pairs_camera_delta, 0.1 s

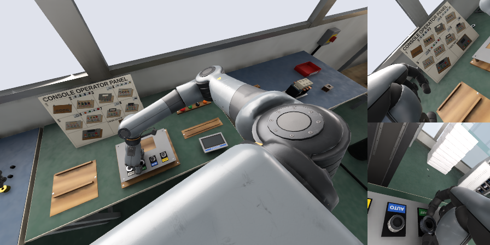R -209 200 655, 0 55 83, -11 83 -55, 17, tips 16 23 108, 26 70 109, 6 44 73, -13 41 64. L -530 205 373, 0 54 84, 14 83 -54, 19, tips 18 -21 108, 26 -70 109, 6 -44 75, -13 -40 67. Base. Head -33 57. Camera 716, 0 -54 -84

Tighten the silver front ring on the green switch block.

R: position x=+0 y=+3 z=-2 rotation rx=-0.5 ry=-15.2 rz=-24.7 grip=-6 thumb thumb_x=+1 thumb_y=+4 thumb_z=+0 index index_x=+0 index_y=-5 index_z=+0 middle middle_x=+0 middle_y=+0 middle_z=+2 ring ring_x=+0 ring_y=+0 ring_z=+2 | L: position x=+0 y=+0 z=+0 grip=+1 thumb thumb_x=+1 thumb_y=+0 thumb_z=+0 index index_x=+0 index_y=+0 index_z=+0 middle middle_x=+0 middle_y=+0 middle_z=+0 ring ring_x=+0 ring_y=+0 ring_z=+0 | head pan=+0.1 tilt=+0.0
